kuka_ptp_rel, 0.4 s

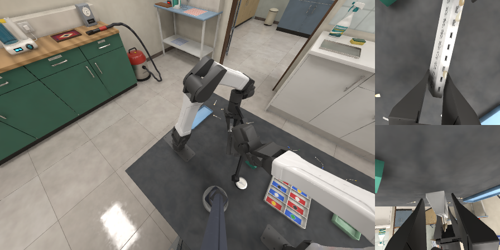R joints 73 8 113 24 111 25, 218 73 71, 50 40 -76, -66 75 -3, 46. L joints 14 16 103 68 74 54, 312 153 68, -19 -23 -95, -66 75 -5, 27. Camera -110 52 634, 39 41 -82, 72 -69 0

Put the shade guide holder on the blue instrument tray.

R: PTP_REL {A1 0.75, A2 -2.77, A3 -2.87, A4 6.22, A5 0.51, A6 0.31}
L: PTP_REL {A1 -1.17, A2 0.65, A3 -0.22, A4 0.56, A5 0.74, A6 -3.37}
L: GRIP(17.0)
